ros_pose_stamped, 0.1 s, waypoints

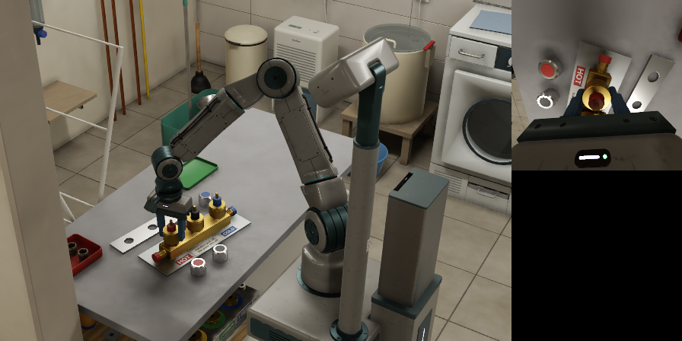R 477 112 72, 0 0 -100, 98 21 0, 46. Base. Camera -638 1404 1387, 46 -70 -55, -83 -55 0
pose: {position: {x: 0.4770, y: 0.1121, z: 0.0716}, orientation: {x: -0.630, y: -0.776, z: 0.001, w: 0.002}}
gripper: {position: 0.0461}
base: {forward: 0.0000, left: 0.0000, turn_left: 0.000}

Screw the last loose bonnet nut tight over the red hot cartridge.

pose: {position: {x: 0.4771, y: 0.1132, z: 0.0707}, orientation: {x: -0.881, y: -0.473, z: 0.006, w: -0.001}}
gripper: {position: 0.0360}
